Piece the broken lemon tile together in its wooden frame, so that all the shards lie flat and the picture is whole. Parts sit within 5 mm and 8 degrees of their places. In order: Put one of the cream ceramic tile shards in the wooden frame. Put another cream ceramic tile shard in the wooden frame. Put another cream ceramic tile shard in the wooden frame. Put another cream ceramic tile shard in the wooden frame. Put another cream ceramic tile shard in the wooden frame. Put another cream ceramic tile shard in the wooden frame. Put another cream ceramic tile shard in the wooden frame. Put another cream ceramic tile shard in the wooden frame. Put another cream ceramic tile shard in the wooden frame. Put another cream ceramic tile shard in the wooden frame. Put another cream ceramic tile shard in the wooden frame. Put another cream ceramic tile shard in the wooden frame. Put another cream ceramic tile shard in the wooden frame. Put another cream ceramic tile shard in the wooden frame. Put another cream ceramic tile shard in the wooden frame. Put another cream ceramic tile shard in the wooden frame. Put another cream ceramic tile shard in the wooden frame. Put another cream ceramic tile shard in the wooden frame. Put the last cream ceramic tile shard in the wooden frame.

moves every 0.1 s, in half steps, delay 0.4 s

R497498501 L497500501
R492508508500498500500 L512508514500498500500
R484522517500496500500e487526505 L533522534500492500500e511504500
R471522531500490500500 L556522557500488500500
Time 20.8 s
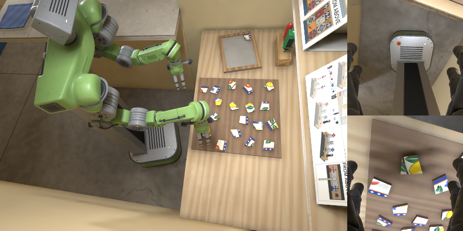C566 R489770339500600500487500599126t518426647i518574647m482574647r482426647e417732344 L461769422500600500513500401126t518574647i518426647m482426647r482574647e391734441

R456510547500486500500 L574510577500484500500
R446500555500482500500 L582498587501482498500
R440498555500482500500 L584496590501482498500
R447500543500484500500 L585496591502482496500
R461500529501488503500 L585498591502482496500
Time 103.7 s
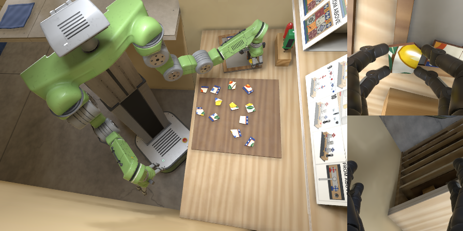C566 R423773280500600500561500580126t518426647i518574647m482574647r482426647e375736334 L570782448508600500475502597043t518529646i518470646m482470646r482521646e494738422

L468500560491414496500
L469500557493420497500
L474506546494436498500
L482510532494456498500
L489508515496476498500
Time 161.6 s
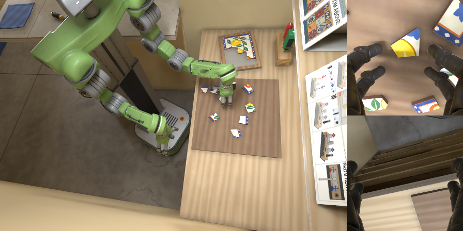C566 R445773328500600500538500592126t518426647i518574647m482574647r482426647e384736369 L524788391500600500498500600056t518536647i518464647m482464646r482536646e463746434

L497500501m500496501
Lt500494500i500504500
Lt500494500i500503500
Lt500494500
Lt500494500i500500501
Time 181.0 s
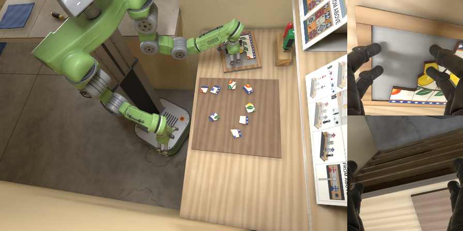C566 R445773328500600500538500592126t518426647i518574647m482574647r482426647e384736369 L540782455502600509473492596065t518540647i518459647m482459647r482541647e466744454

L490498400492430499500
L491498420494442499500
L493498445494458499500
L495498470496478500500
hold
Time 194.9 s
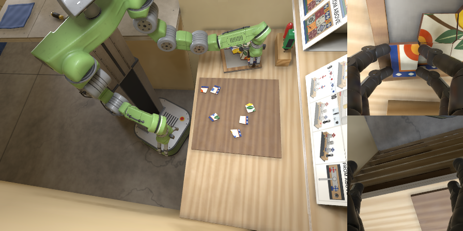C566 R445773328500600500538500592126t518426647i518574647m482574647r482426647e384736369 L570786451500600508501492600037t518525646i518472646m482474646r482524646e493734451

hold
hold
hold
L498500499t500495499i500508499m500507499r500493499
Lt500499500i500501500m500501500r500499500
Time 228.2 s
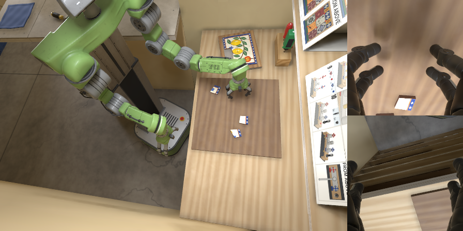C566 R445773328500600500538500592126t518426647i518574647m482574647r482426647e384736369 L542782392508600500599492507066t519541647i518459647m482459647r482541647e473740432

L484498389497490503500
L484496393498490504500
L484496400498490504500
L488498421497492503500
L493496445496494500500
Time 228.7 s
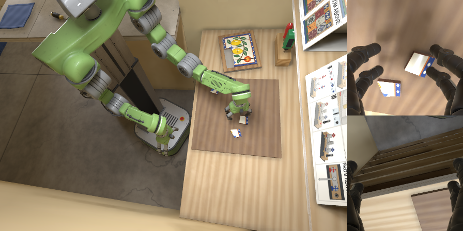C566 R445773328500600500538500592126t518426647i518574647m482574647r482426647e384737369 L537782360503600501599497517066t519541647i518459647m482459647r482541647e479732414

L496496474
L498498495
hold
hold
hold
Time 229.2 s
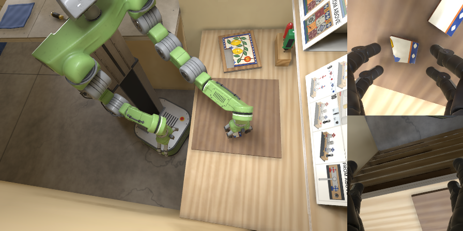C566 R445773328500600500538500592126t518426647i518574647m482574647r482426647e384737369 L534782338500600501597500524066t519541647i518459647m482459647r482541647e484718397

hold
L498498504
hold
L499498506
hold
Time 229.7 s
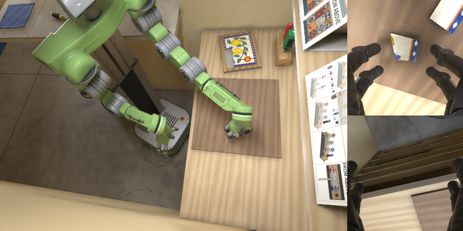C566 R445773328500600500538500592126t518426647i518574647m482574647r482426647e384737369 L535782338500600500597500524066t519541647i518459647m482459647r482541647e484717397

L498498504
hold
L497512501t500495500i500505500m500505500r500495500
L497534501
L498542504t500495500i500505500m500505500r500495500
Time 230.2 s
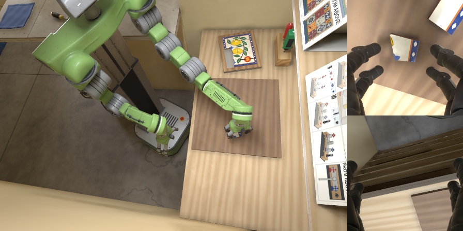C566 R445773328500600500538500592126t518426647i518574647m482574647r482426647e384737369 L535782338500600500597500524066t519541647i518459647m482459647r482541647e484718397

L498532504t500497499i500505499m500505499r500495499
L498518504t500493499i500510499m500510499r500490499
Lt499500500i500501500m500501500r500500501
L498500504500500500500t500502501i500498501m500497501r500503501
Li500496501
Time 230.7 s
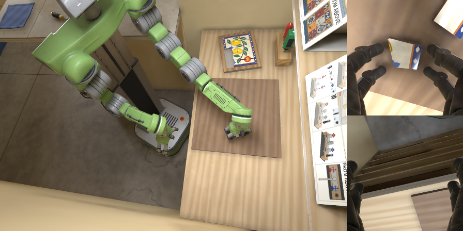C566 R445773328500600500538500592126t518426647i518574647m482574647r482426647e384737369 L535789338500600500597500524057t519536647i518463647m482464647r482536647e484719397

Lt500501500i500496500m500495500
Lt500495500i500505500m500505500r500495500
L497500503i500505500m500505500r500495500
Lt500495500i500505500m500505500r500495500
Lt500495500i500505500m500505500r500495500
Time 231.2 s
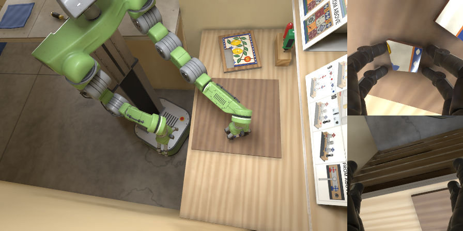C566 R445773328500600500538500592126t518426647i518574647m482574647r482426647e384737369 L535790338500600500597500524053t519535647i518466647m482466647r482534647e484719396

Lt500499500i500501500m500505500r500495500
Lm500505500r500495500
Lm500505500r500495500
Lm500505500r500495500
Lt500499500m500501500r500499500
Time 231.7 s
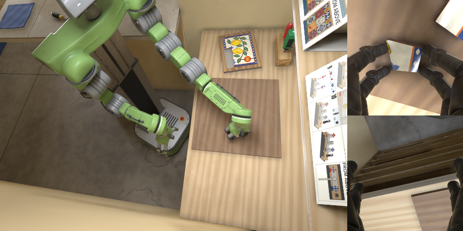C566 R445773328500600500538500592126t518426647i518574647m482574647r482426647e384737369 L535790338500600500597500524045t518530647i518469647m482472647r482528647e484719396

L497492503t500495499i500506499m500506499r500494499
L498480504t500491498i500512498m500511497r500489497
L499466517500490500500t500489497i500515496m500514495r500485495
L499458548500472500500
L499464580501452498500
L499482604501436498500m500513496r500487496
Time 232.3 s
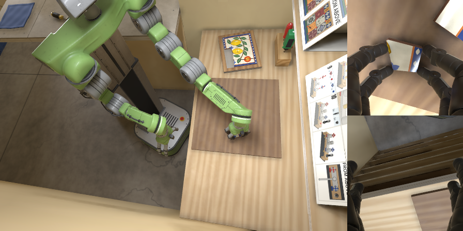C566 R445773328500600500538500592126t518426647i518574647m482574647r482426647e384737369 L535790338500600500597500524045t518530647i518469647m482475647r482526647e484719397

L499496615500430500500
L502500618500426500500
L502500618500424500500
L502500618502424501500
L503500616502426501500
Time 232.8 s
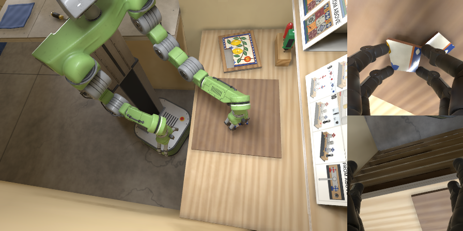C566 R445773328500600500538500592126t518426647i518574647m482574647r482426647e384737369 L535782353502600499584499554043t518529647i518470646m482476646r482525646e480730408

L502500618500426500500
L500500617500424500500
L500500617501424498500
L502500618501426498500
L502500618500426500500
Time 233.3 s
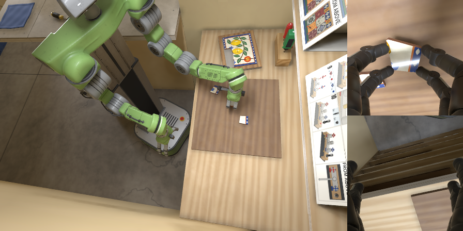C566 R445773328500600500538500592126t518426647i518574647m482574647r482426647e384737369 L535782384503600499530500595043t518529647i518470646m482476646r482525646e473742427

L500500617498424499500
L500500617498424499500
L502500618498426499500
L502500618498426499500
L501500616499426497500
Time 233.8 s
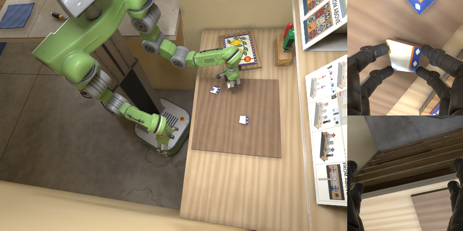C566 R445773328500600500538500592126t518426647i518574647m482574647r482426647e384737369 L535782416505600500462502592043t518529647i518470646m482476646r482525646e466748442

L500500617499426497500
L500500613496428498500
L500500608496430498500
L499506593499440497500
L500510572499454497500
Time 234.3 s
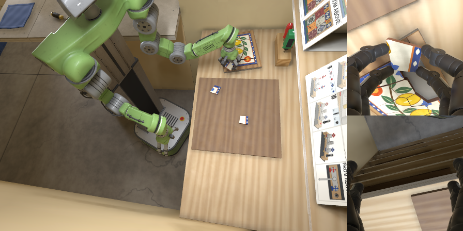C566 R445773328500600500538500592126t518426647i518574647m482574647r482426647e385737369 L535782447506600500411505546043t518529647i518470646m482476646r482525646e462752452

L499510543500472500500
L497504518
L497500503
L496498498501500498500
Le486464498
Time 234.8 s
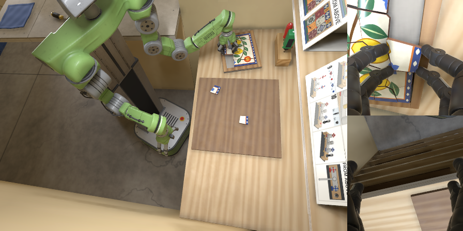C566 R445773328500600500538500592126t518426647i518574647m482574647r482426647e385737369 L536784473508600500401508489043t518529647i518470646m482476646r482525646e463754460

hold
L498500499
L496504498
L496506498502500501500
L498510499
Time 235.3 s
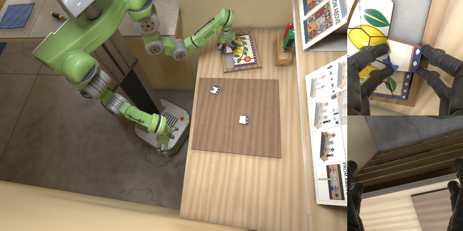C566 R445773328500600500538500592126t518426647i518574647m482574647r482426647e385737369 L535784476508600501402508484043t518529647i518470646m482476646r482525646e463755460

L500510500500500500500e498502499
L501504503e499496502
L501500503
L502500501
L502498501
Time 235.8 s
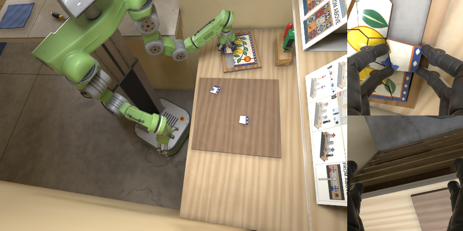C566 R445773328500600500538500592126t518426647i518574647m482574647r482426647e385737369 L535786476507600502402507484043t518529647i518470646m482476646r482525646e462756460

hold
hold
hold
hold
hold
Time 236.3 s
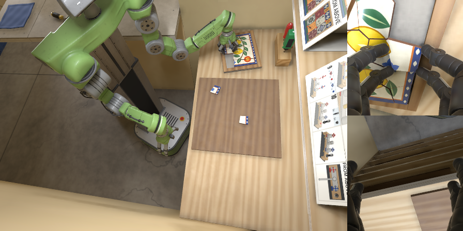C566 R445773328500600500538500592126t518426647i518574647m482574647r482426647e384737369 L536787476507600502402507484043t518529647i518470646m482476646r482525646e463756460

L496498498
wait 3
L498500499t500495499i500507498m500507498r500493498
Lt499500500i500501500m500501500r500499500
Lt500501500i500499500m500499500r500501500
Lt500502500i500499500m500499500r500502500
Lt500502500i500498500m500498500r500502500
L496496500t500503500i500497500m500497500r500502500
L496486498t500509500i500492500m500490500r500510500
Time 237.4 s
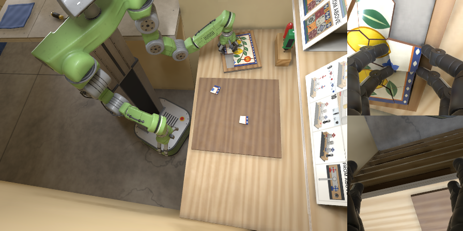C566 R445773328500600500538500592126t518426647i518574647m482574647r482426647e384737369 L536787476507600502402508484044t518529647i518470646m482475646r482525646e463756460

L498478499t500506500i500494500m500490500
L498482499i500497500r500508500
L497492501
hold
hold
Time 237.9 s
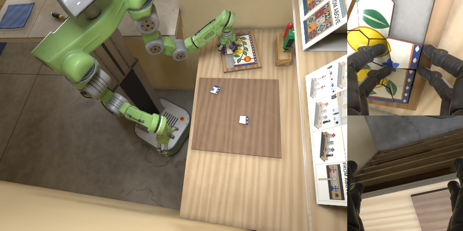C566 R445773328500600500538500592126t518426647i518574647m482574647r482426647e385737369 L536786476507600502402508484053t518534647i518465647m482470647r482529647e463755460

L498486499
L496474498
L493478491494502504500
L489490480485506509500
L484496471479508515500
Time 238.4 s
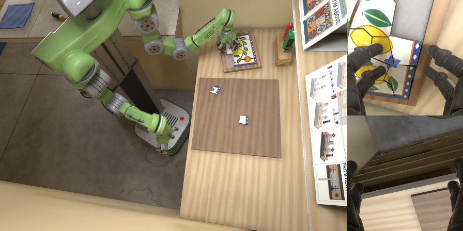C566 R445773328500600500538500592126t518426647i518574647m482574647r482426647e385737369 L536784476507600502402507484060t518538647i518462647m482463647r482537647e463754460

L482498466475510518500
L480498465475510518500
L481498468476508516500
L485502474479506513500
L488506482483504508500
